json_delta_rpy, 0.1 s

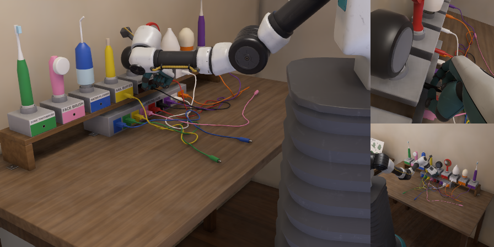R 541 -506 92, 35 -14 -93, -50 -86 -6, 0, tips 17 36 106, 19 55 108, 7 45 62, -10 43 56, -22 42 51. Base. Camera 202 827 533, 16 -91 -38, -99 -16 -1

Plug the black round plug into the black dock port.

{"arm": {"position": {"x": -0.7, "y": 0.3, "z": -0.2}, "thumb": {"thumb_x": -3.9, "thumb_y": -12.1, "thumb_z": 11.9}, "index": {"index_x": -4.1, "index_y": 10.5, "index_z": 12.2}}}
